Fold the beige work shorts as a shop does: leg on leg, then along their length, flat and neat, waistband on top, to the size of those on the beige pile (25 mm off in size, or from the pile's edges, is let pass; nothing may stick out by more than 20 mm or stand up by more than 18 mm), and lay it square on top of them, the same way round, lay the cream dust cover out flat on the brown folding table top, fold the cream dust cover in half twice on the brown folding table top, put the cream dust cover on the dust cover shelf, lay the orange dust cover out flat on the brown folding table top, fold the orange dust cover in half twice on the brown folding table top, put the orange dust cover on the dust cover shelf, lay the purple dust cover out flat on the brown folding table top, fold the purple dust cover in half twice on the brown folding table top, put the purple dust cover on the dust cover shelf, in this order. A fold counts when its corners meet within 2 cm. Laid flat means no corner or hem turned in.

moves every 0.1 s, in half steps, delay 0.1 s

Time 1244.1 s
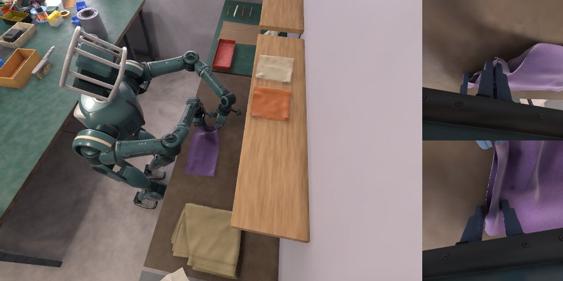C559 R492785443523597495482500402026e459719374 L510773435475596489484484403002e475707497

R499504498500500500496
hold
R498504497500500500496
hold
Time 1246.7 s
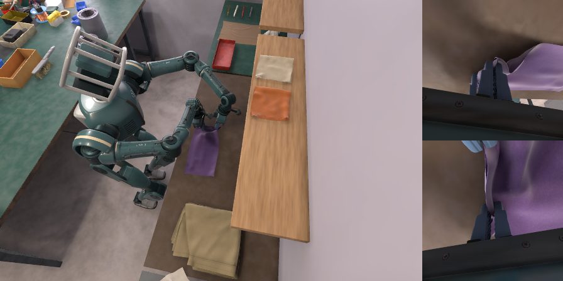C559 R492785441524597496482500402008e459718371 L510773435475596489484484403002e475707497

R498506497500500500497
R498506497500500500506
R500504496499500503497
hold
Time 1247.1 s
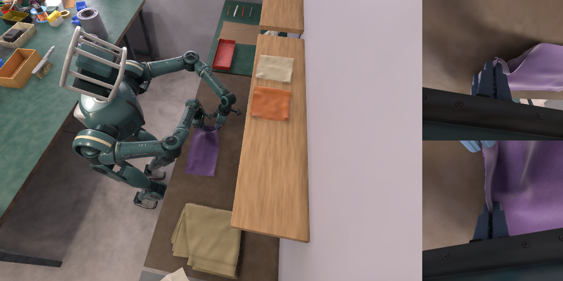C559 R492785440523597496482500402003e459719371 L510773435474596489484484403002e475707497

R499506498
R499506498500500500506
hold
hold
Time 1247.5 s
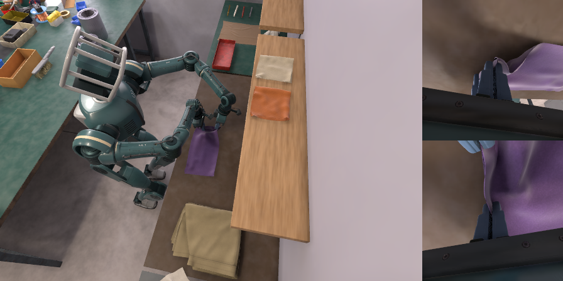C559 R492785440523597496482500402002e459719370 L510773435475596489484484403002e475707497

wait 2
R496500498498500501500 L503500501502500499500
R494494497497500502500 L503498501502500496500
R491484496498500504500 L502498499
R489476497498498504500 L501496497502500496500
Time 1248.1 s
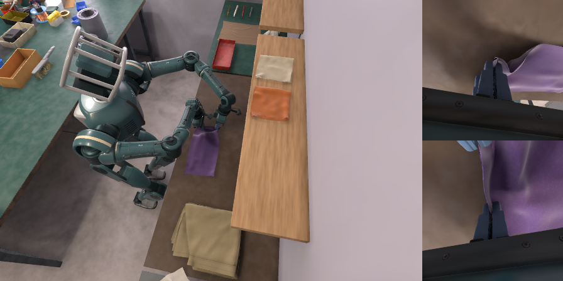C559 R490782439522597495482499402002e459718370 L510773435476597490484486402002e475706497

R490476494498498504500 L501496495503500494500
R490476490498500504500 L501494495505500493500
R490478487499500505500 L500494493505500493500
R489480485 L499492491503500494500
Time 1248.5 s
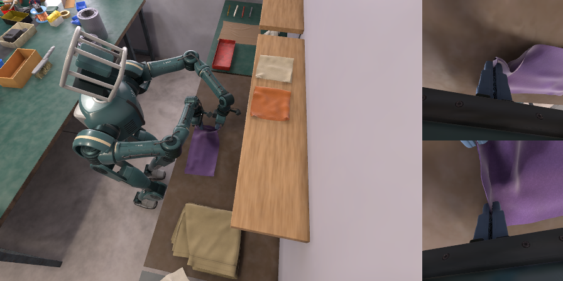C559 R488777437519598493483497402002e460715368 L510772433481598493483490402002e476705496

R489480485500500504500 L499492491502500496500
R488482484 L499490491502500496500
R489484485499500503500 L501492490503500494500
R490486490499500503500 L502494492
